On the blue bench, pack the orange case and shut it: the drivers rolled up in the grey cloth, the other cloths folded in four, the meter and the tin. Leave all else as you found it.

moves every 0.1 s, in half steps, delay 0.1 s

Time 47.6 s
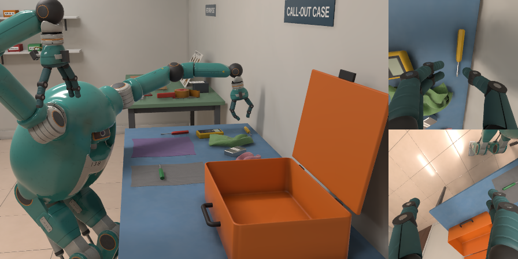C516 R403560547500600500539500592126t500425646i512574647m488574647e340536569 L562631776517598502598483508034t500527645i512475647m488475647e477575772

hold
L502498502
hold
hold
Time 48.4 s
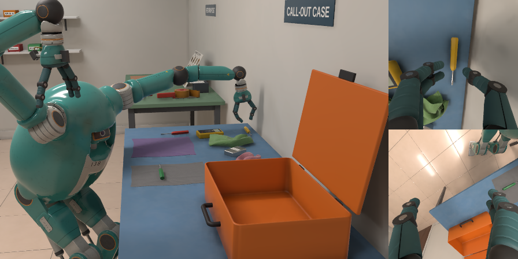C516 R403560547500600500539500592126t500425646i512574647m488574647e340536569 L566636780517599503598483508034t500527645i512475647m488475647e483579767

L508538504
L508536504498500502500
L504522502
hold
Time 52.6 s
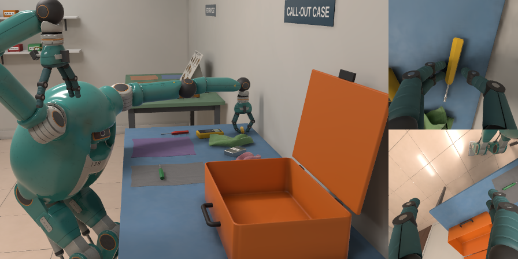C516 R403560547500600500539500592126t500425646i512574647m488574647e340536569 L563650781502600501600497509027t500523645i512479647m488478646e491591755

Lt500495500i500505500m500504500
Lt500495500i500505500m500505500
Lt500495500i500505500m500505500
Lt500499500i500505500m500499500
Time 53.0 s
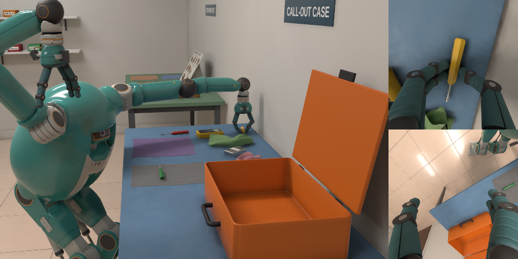C516 R403560547500600500539500592126t500425646i512574647m488574647e340536569 L563650781502600501600497509017t500518646i512484647m488482647e491591755

L500502500t500501500i500505500m500499500
L500504500t500495498i500503499m500504499
Lt500489496i500505498m500509498
Lt500485494i500508496m500511496
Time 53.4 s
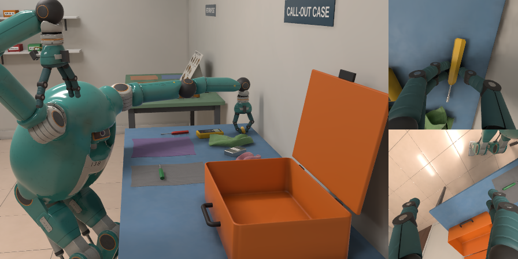C516 R403560547500600500539500592126t500425646i512574647m488574647e340536569 L563650781502600501600497509016t500518646i512486647m488483647e491591755

hold
Li500509497
Li500509497
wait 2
L502504500
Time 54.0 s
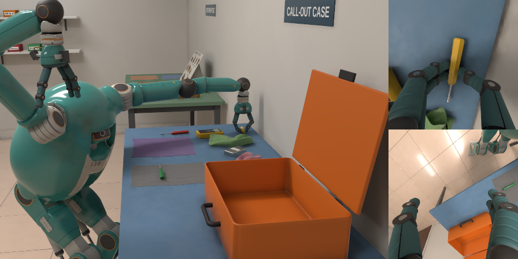C516 R403560547500600500539500592126t500425646i512574647m488574647e340536569 L563650781502600501600498509014t500516645i512486646m488484646e491591755

hold
hold
L500502500
hold
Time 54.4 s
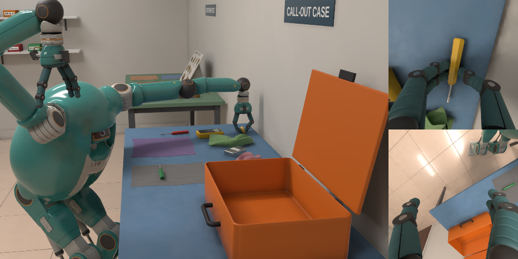C516 R403560547500600500539500592126t500425646i512574647m488574647e340536569 L563650781502600501600498509014t500516645i512486646m488484646e492592754

hold
hold
L500494500500500498500
L498490500500500496500
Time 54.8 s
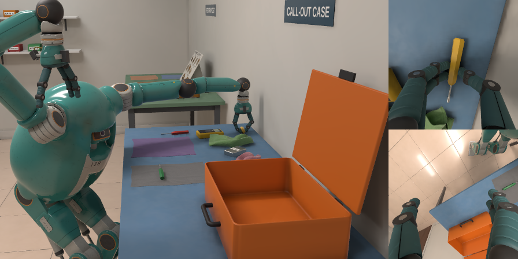C516 R403560547500600500539500592126t500425646i512574647m488574647e340536569 L563650781502600501600498509014t500516645i512486646m488484646e491591755

L496486502
L496484500498498496500
L492476498498498494500
L488466495500500494500
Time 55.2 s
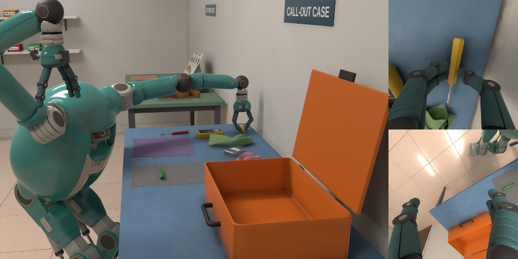C516 R403560547500600500539500592126t500425646i512574647m488574647e340536569 L562647780505600501599495510014t500516645i512486646m488484646e487586762

L486462495500500494500
L486462495500500494500
L488462495500500494500
L487464491500500494500
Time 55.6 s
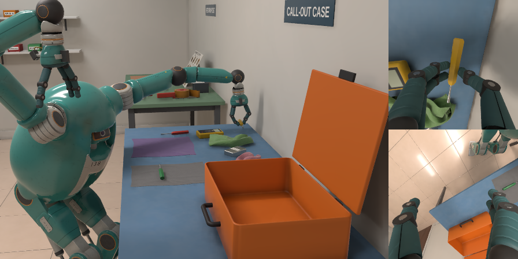C516 R403560547500600500539500592126t500425646i512574647m488574647e340536569 L559639779510599501599490510014t500516645i512486646m488484646e480579771

L477466479
L468468466
L464470460500500500500
L464470458500500498500
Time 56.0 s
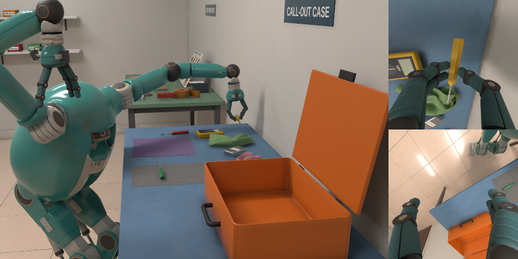C516 R403560547500600500539500592126t500425646i512574647m488574647e340536569 L554632774513599501599487510014t500516645i512486646m488484646e473575777

L462470458
L463472454
L458484439500500500500
L450496425500498500500
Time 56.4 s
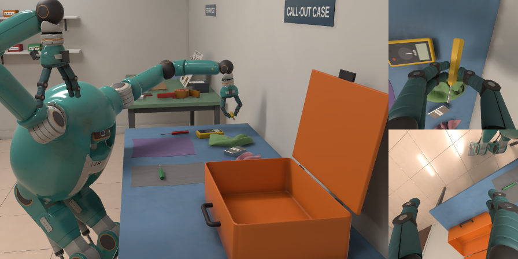C516 R403560547500600500539500592126t500425646i512574647m488574647e340536569 L546626764514599502598486510014t500516645i512486646m488484646e466573782

L447502421498496500500
L447502419
L447502419498498500500i500510496
L447502419
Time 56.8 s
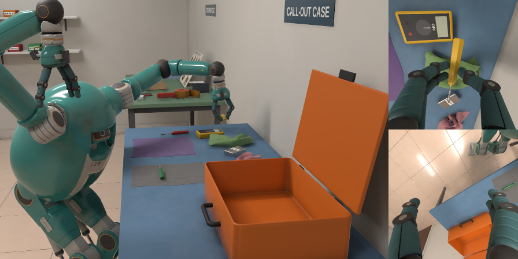C516 R403560547500600500539500592126t500425646i512574647m488574647e340536569 L534626746515599502598485512014t500516645i512486646m488484646e462572785

L447502419500498500500
L447502419500496500500
L447502419498496500500
L447502419
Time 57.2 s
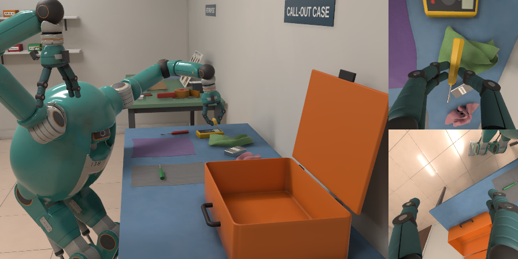C516 R403560547500600500539500592126t500425646i512574647m488574647e340536569 L522626728516599502598484515014t500516645i512486646m488484646e463571784

L447502419498498500500e528490474
L447502419498496500500e532488468
L447500419e536488462
L447502419500498502500e541488456
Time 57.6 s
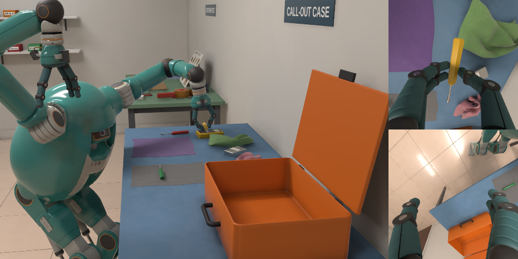C516 R403560547500600500539500592126t500425646i512574647m488574647e340535569 L510627710516599502597484517014t500516645i512486646m488484646e469570779

L447502419498496500500
L447502419
L447502417498498500500
L447502417
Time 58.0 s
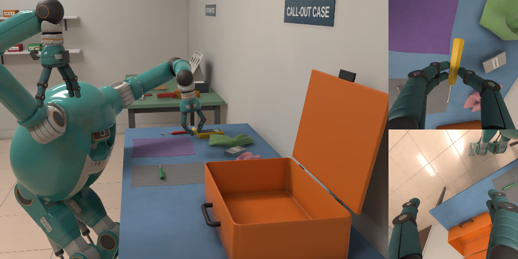C516 R403560547500600500539500592126t500425646i512574647m488574647e340536569 L498627692517599502597483519014t500516645i512486646m488484646e479567767

L447502419500496500500e541482416
L445502419e535478410
L445502419498498500500
L447502419498498500500
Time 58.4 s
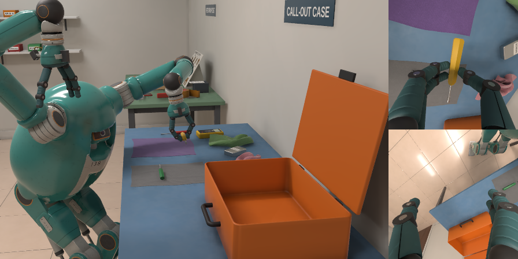C516 R403560547500600500539500592126t500425646i512574647m488574647e340535569 L486628674517598503596483521014t500516645i512486646m488484646e488564749

L447500419498496500500
L447502421
L454510437e505492420
L463518456e500496438
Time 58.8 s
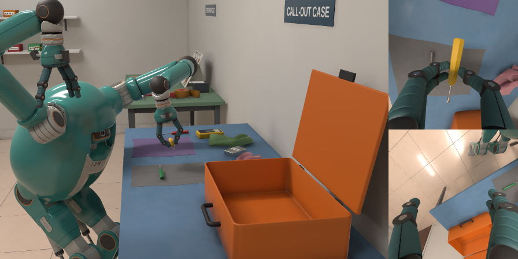C516 R403560547500600500539500592126t500425646i512574647m488574647e340535569 L475628657518598503596482523014t500516645i512486646m488484646e493561726

L466522464
L466524464
L466524462
L466522462
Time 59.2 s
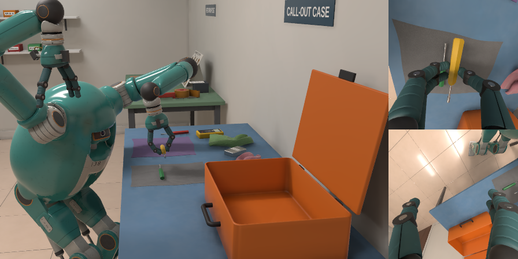C516 R403560547500600500539500592126t500425646i512574647m488574647e340536569 L467633648518598502596482523014t500516645i512486646m488484646e493562713

L466522464
L468520468
L481512479
hold
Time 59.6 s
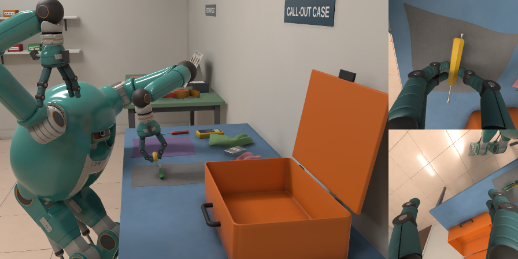C516 R403560547500600500539500592126t500425646i512574647m488574647e340536569 L460638641518598502596482523014t500516645i512486646m488484646e491564701

hold
hold
L498510498500500494500
L498518498501500488500
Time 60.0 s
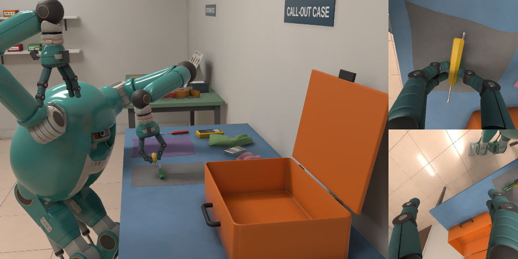C516 R403560547500600500539500592126t500425646i512574647m488574647e340536569 L460638641518598502596482523014t500516645i512486646m488484646e491564700

L496522498503500486500
L496522498503500486500
L498522498501502484500
L498520496501502486500e486496469
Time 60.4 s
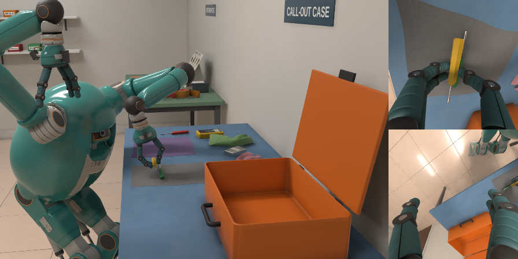C516 R403560547500600500539500592126t500425646i512574647m488574647e340536569 L460643640529596504593471523014t500516645i512486646m488484646e489565693

L498512498500500492500
hold
hold
hold
hold
